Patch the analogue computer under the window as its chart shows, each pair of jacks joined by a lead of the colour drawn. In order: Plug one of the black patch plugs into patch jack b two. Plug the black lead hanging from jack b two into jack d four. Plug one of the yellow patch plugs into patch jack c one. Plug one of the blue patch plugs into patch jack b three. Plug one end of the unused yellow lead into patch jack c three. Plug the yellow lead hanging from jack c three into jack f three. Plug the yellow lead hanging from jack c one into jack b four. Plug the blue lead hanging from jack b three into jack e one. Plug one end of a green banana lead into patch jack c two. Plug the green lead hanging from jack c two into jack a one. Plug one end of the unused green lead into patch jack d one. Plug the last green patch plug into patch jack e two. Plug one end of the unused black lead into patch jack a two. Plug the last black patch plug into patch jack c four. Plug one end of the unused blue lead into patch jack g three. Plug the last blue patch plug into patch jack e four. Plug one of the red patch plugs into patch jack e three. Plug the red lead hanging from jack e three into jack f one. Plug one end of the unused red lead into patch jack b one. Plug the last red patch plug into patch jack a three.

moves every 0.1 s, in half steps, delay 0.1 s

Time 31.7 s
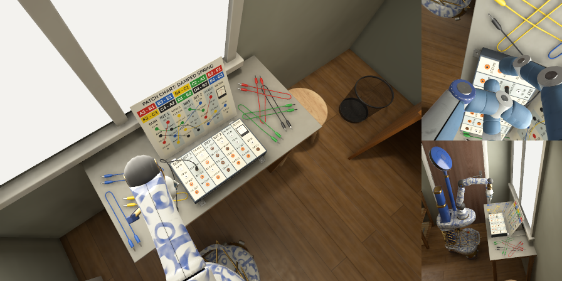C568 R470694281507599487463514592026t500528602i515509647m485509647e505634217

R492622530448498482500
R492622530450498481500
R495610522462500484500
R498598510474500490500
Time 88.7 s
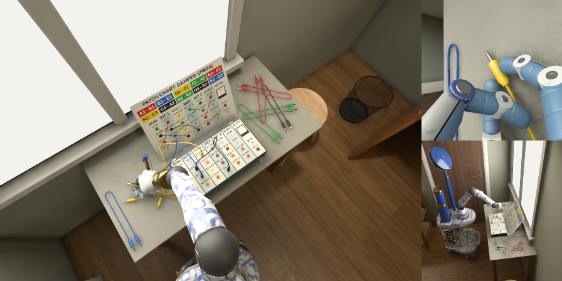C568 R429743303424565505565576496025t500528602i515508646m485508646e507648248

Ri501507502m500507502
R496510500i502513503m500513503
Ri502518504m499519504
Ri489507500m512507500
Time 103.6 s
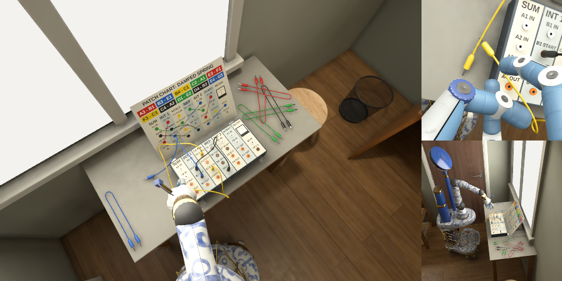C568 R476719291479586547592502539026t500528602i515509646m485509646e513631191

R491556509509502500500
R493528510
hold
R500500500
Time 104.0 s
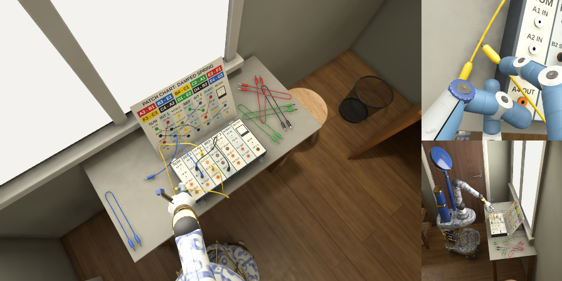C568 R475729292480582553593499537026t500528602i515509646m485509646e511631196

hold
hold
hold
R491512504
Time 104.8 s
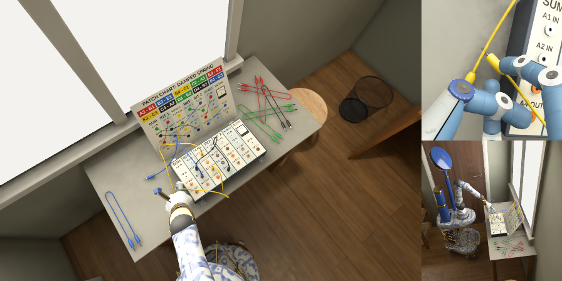C568 R472734294480582553592498538026t500528602i515509646m485509646e510631202

R504522518
R505514511
hold
hold
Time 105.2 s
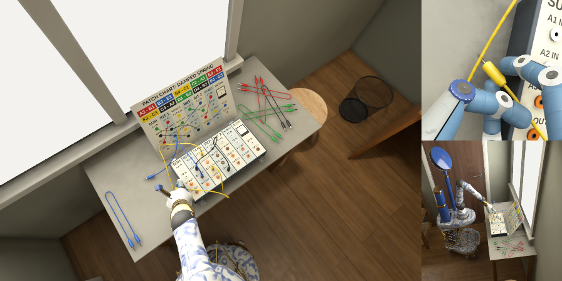C568 R472738297480582553592498538026t500528602i515509646m485509646e508632208

hold
Ri490494499m509494499
Ri480489489m519488489
Ri481489487m519489487
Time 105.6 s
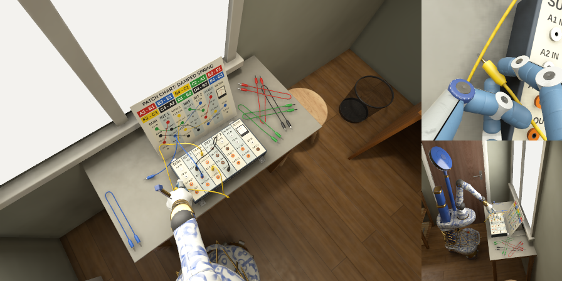C568 R472738297480582553592498538019t500528602i511504646m489504646e508632208

Ri477489484m523490484
Ri478494487m523496487
Ri478497488m522498489
Rm521500489
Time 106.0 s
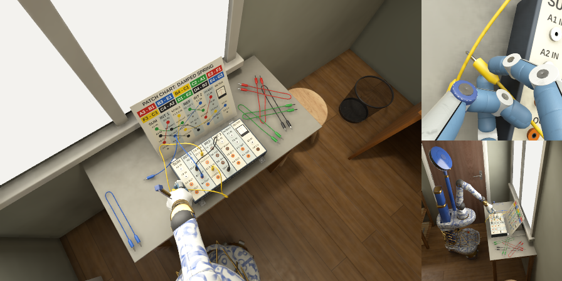C568 R472738297480582553592498538017t500528602i511498644m490498643e508632208

hold
hold
R501478502
R501452502
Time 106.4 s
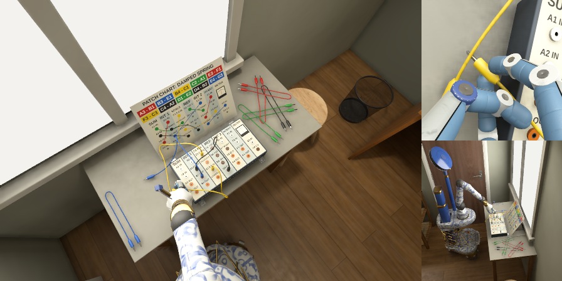C568 R472736297480582553592498538017t500528602i511499644m490498643e509631207

R500422500501494497500
R500398500503486497500
R504382498506470493500e509500432
R513380499509458487500
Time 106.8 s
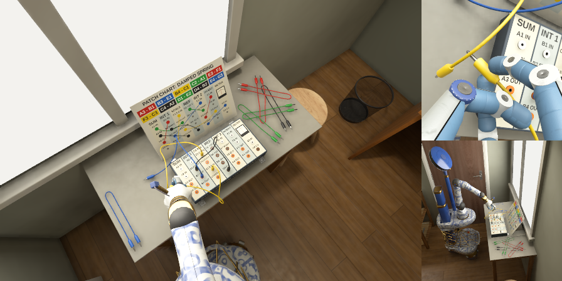C568 R472715297477582553587493549017t500528602i511499644m490498643e511631193

R542390496514446483500
R576412492518438481500
R605446490522436481500
R622480489525438482500
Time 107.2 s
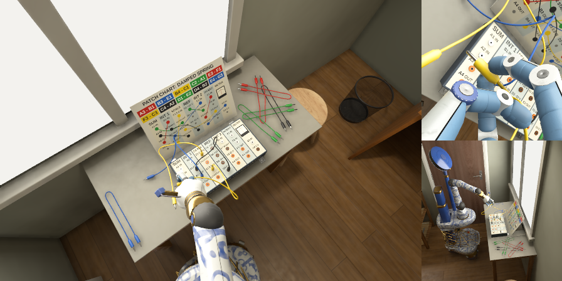C568 R487696295464578551556474578017t500528602i511499644m490498643e517632183

R628498493527438481500
R628504502529440481500
R621506529531442482500
R610506558533442481500
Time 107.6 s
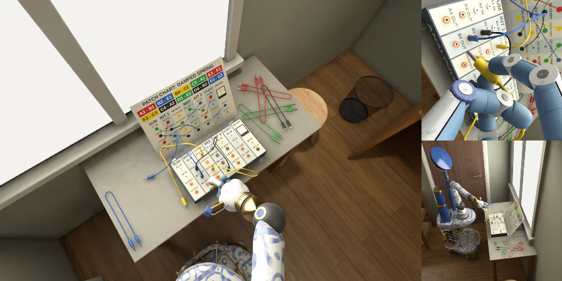C568 R514695297451572549513450586017t500528602i511499644m490498643e520631191

R586506589536444482500
R564504609538446483500
R552510621543448483500
R548518621544450485500
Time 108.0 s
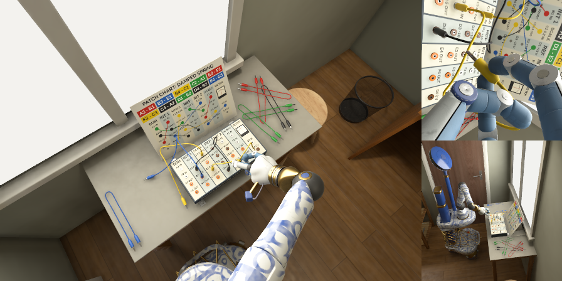C568 R527695316441567546476432569017t500528602i511499644m490498643e514634221

R541544606540456486500
R532574586535466491500
R520596550524478496500
R510606517514488498500
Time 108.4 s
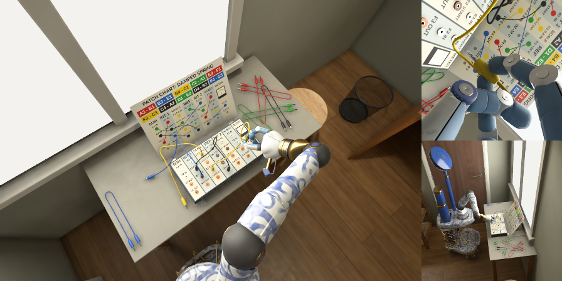C568 R534706336432560543453420537017t500528602i511499644m490498643e522650250

R501586502
R499558498502500499500
R499528498
R500510500
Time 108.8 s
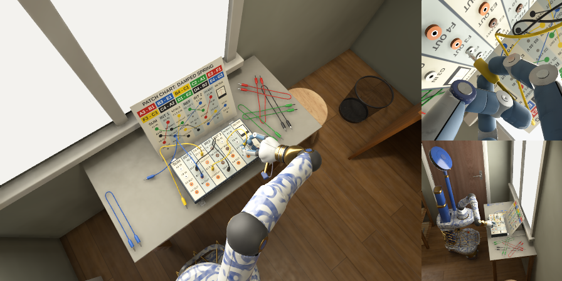C568 R535722337431558543451419531017t500528602i511499644m490498643e525656256

hold
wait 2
R500502500
R503506501
R503506501
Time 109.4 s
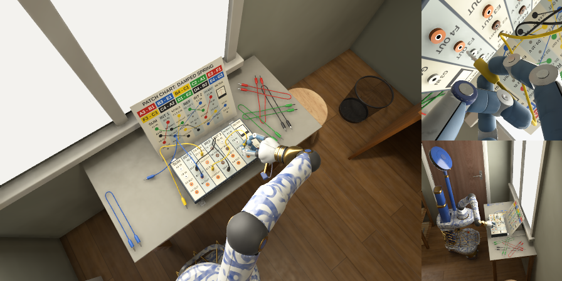C568 R535722337431558543451419531017t500528602i511499644m490498643e525657256

R501506502
R500508500
R500510500
R500512500
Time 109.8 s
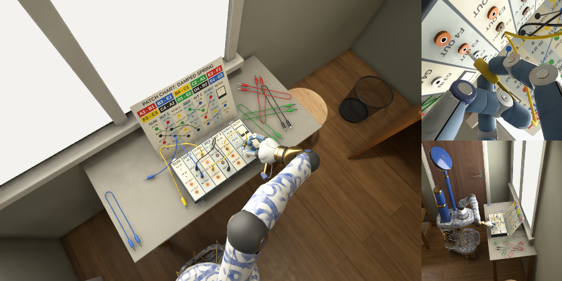C568 R535724338431558543451419531017t500528602i511499644m490498643e525657257

R499512498
R499510498
R499510498
R500512500
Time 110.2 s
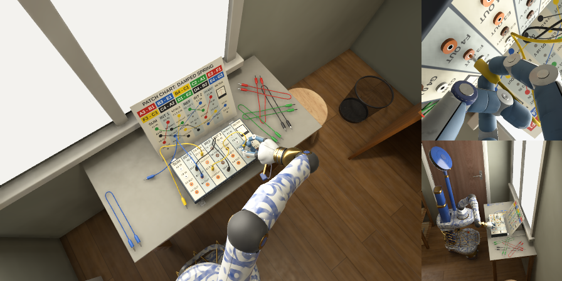C568 R535726337431558543451419531017t500528602i511499644m490499643e525658258

R500512500
R500512500
R500508500
hold
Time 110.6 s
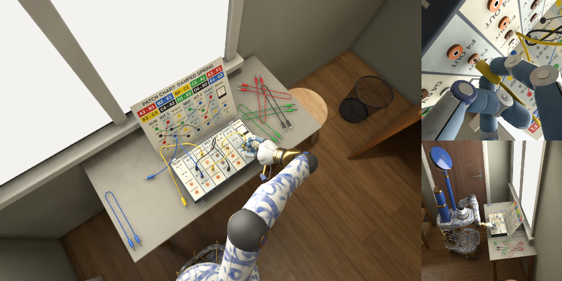C568 R535728337431558543451419531017t500528602i511501644m490500644e526659258

hold
hold
Ri496501496m502502497
Ri511507498m489507498
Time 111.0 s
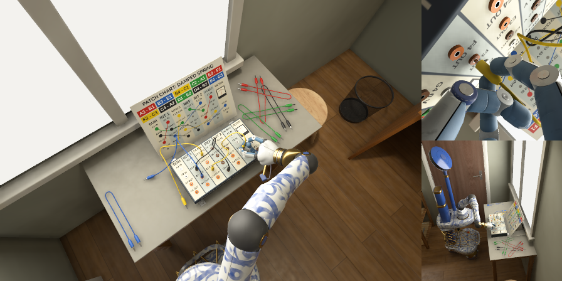C568 R535728337431558543451419531017t500528602i511501644m490501644e526659258

Ri511506498m489506498
Ri512505497m488506497
Ri504503502m497503502
Ri497502504m503502505
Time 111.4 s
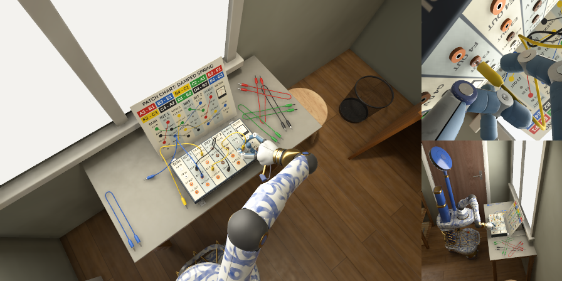C568 R535729337431558543451419531033t500528602i522507641m478507640e526659258

Ri493501504m508500504
Ri494500502m506500503
Ri496500501
hold
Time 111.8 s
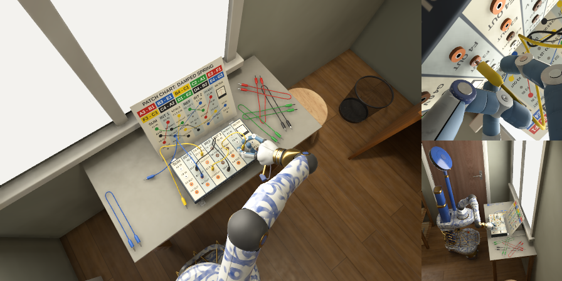C568 R535729337431558543451419531027t500528602i517509646m484509646e526659258

hold
R502492499
R505484496
R506482493
R505484496
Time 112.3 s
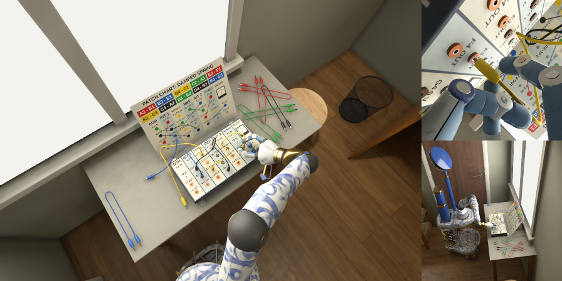C568 R536727337431558543451419531026t500528602i515509646m485509646e526658258

R504490498
hold
hold
hold
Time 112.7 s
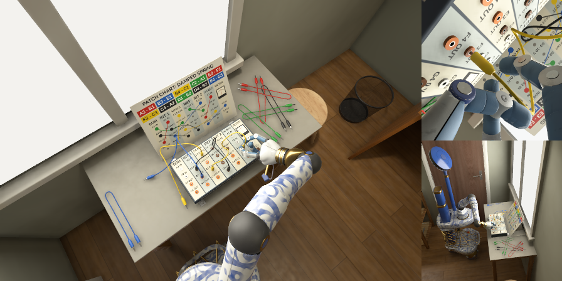C568 R536725336431558543451419531026t500528602i515509646m485509646e526657257

Ri483490492m517490492
Ri481489490m519490490
Ri485491492
Ri483491489m518491488
Ri480490486m520491486
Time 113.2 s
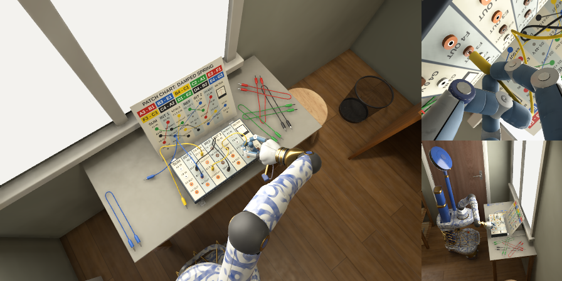C568 R536724337431558543451419531013t500528602i507503643m493502643e526657257

Ri482491487
Ri483493488m519493487
hold
Rm518494488
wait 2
R501512497
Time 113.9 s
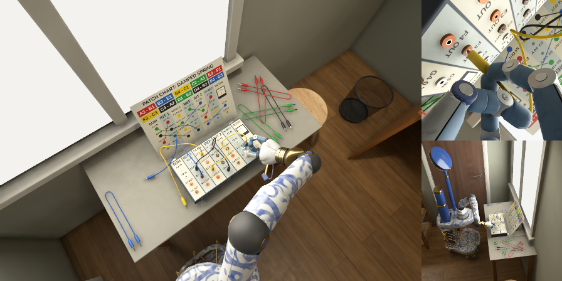C568 R536724337431558543451419531010t500528602i505501642m494500642e526657257

R501518497
R502524499
R500530500
R498534501
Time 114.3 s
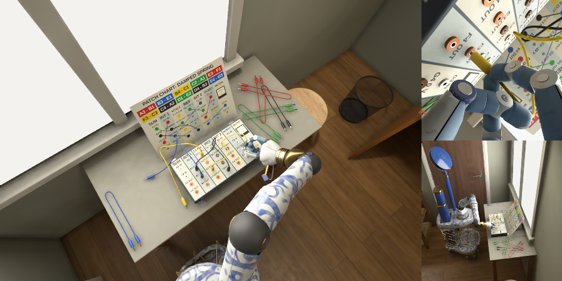C568 R537725336431558544451418530012t500528602i505505643m494504643e526657257

R498534501
hold
R496526502
Re491508509
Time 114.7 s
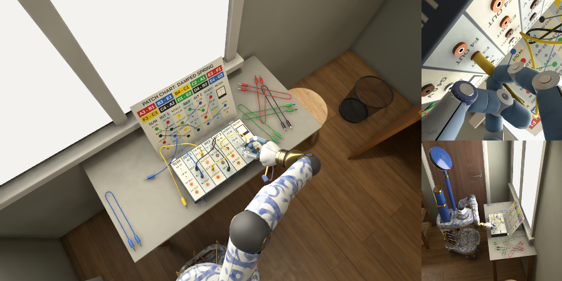C568 R537727336431557544451418530015t500528602i505508643m494508643e527658258

hold
hold
Ri498497496m504497496
Ri511506498m489506498
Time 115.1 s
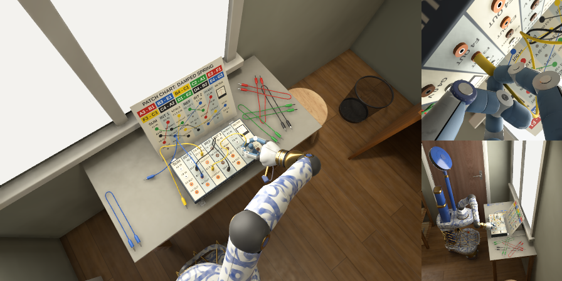C568 R537727336431557544451418530016t500528602i505508643m494508643e527659258

Ri512505498m488505498
Ri514502498m486502498
Ri508501501m491501501
Ri500498504m500498504
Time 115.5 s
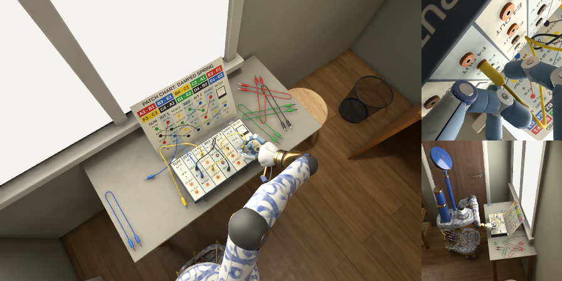C568 R536730336431558543451419531033t500528602i518514640m481513640e526660259

Ri495495504m506495504
Ri495495504m506496504
hold
Rm501498501
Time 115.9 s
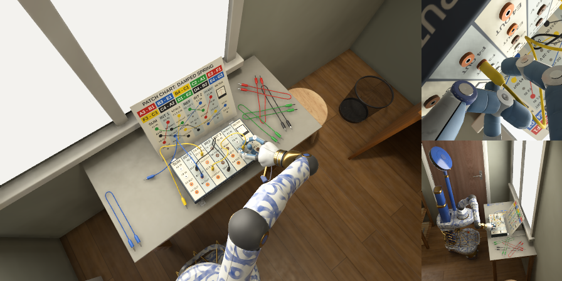C568 R536730336431558543451419531027t500528602i515510646m484510646e526659259

hold
hold
R515486489
R529470481
R536440477
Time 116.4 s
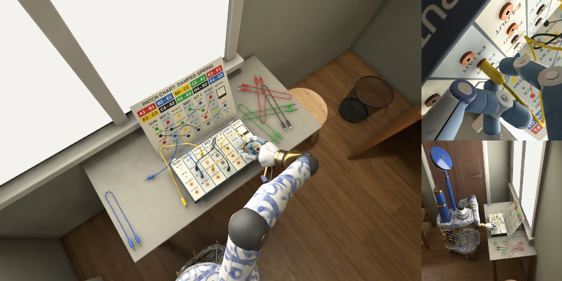C568 R538729336431558543451419531026t500528602i515509646m485509646e527659258

R536412477e508476474
R525388482e500472471
R510382493
R502394499500500500500
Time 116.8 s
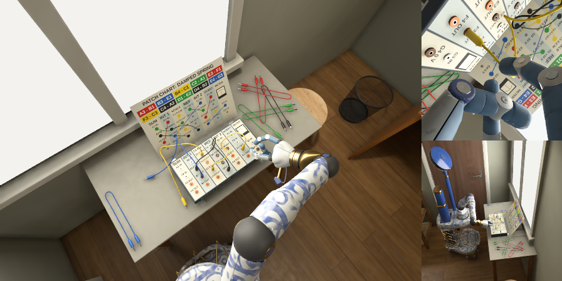C568 R545711331432559543451419531026t500528602i514509646m485509646e528654252

R500418500
R498454501
hold
R501500502
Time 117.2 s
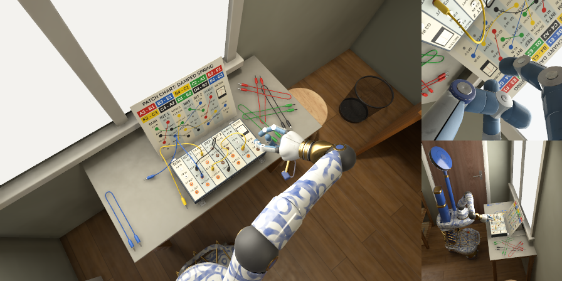C568 R545693331432559543450419532026t500528602i514509646m485509646e529650248

hold
hold
B500496500
B500489500
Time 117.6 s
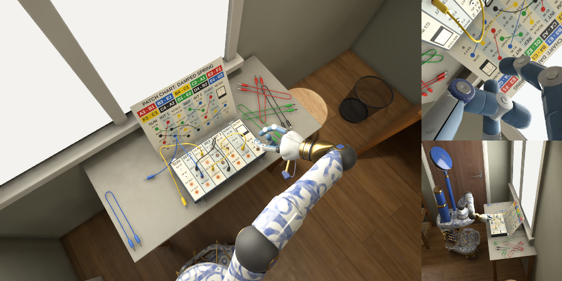C568 R545693331431558543451419531026t500528602i514509646m485509646e529650248

B500480500
B500473500
B500466500
B500461500
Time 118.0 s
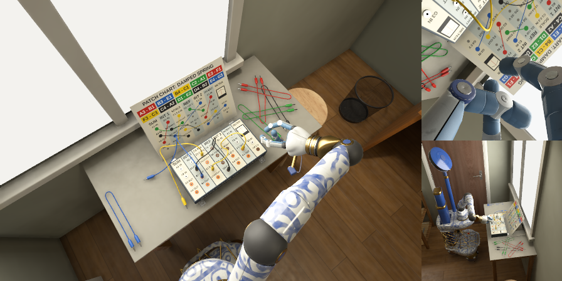C568 R551693335432558544451419531026t500528602i514509646m485509646e535650253

B501455500
B501451500
B500449500
B500448500
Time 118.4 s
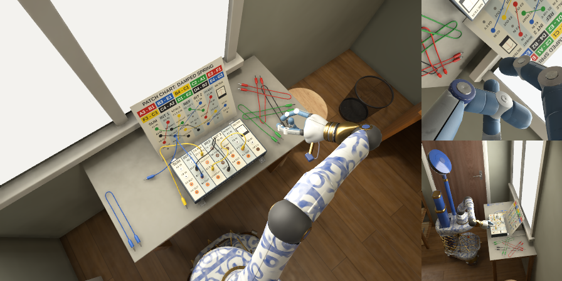C568 R569693349431558543451419531026t500528602i514509646m485509646e556650268

B500447500
B500448500
B500451500
B501455500
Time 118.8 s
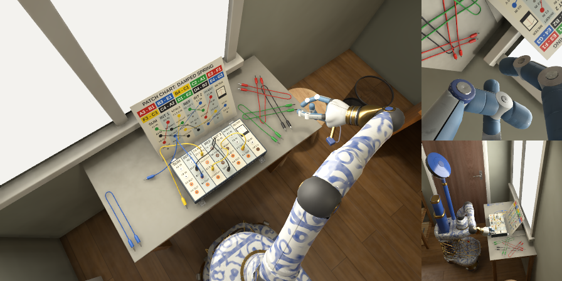C568 R588693362431558543451419531026t500528602i514509646m485509646e574650281

B501459500
B500465500
B500471500
B500478500
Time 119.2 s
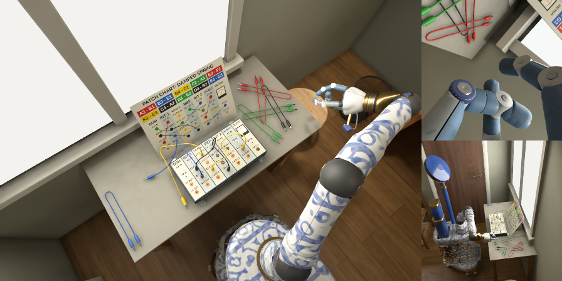C568 R601693371431558543451419531026t500528602i514509646m485509646e585650288

B500486500
hold
hold
hold
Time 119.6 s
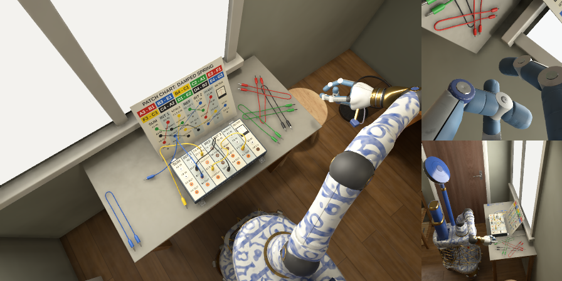C568 R607693375431558543451419531026t500528602i514509646m485509646e590650292

R500500500
hold
hold
R500478500499500498500
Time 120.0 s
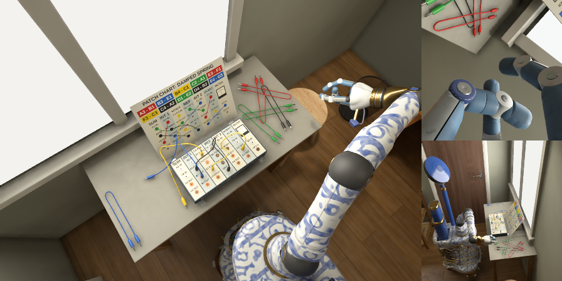C568 R606693375431558543451419531026t500528602i514509646m485509646e590650292

R494456496496502495500
R469450479492504493500
R437452463489506490500
R407474445486508484500
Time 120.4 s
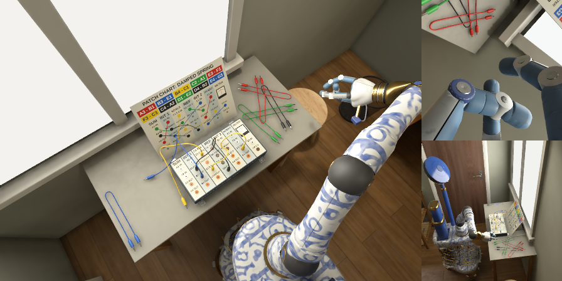C568 R602685372435563542448422536026t500528602i514509646m485509646e587647288

R391498433483510481500
R386510426479512479500
R388512427479512477500
R387512428480514476500
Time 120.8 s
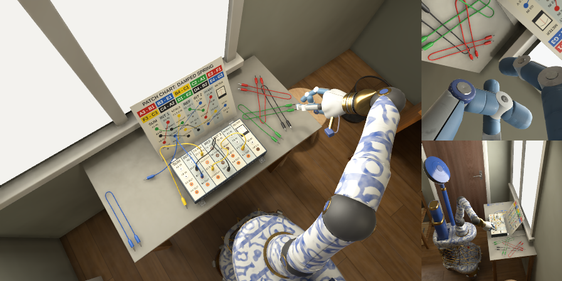C568 R575685355451578538441438552026t500528602i514509646m485508646e575632256

R385514429480514476500
R385514429480514476500
R387514430482516475500
R387514430482516475500
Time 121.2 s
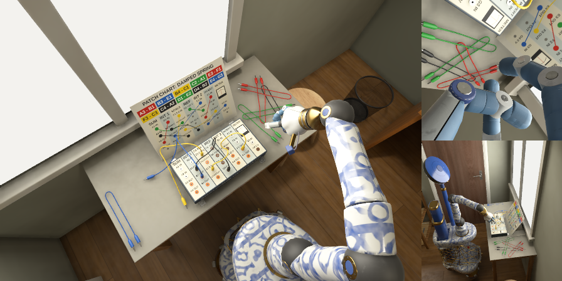C568 R553688340467589532438454564026t500528602i514509646m485508646e579631240

R386514431482516475500
R386516431484518474500
R386516431487518475500
R385514429487518475500
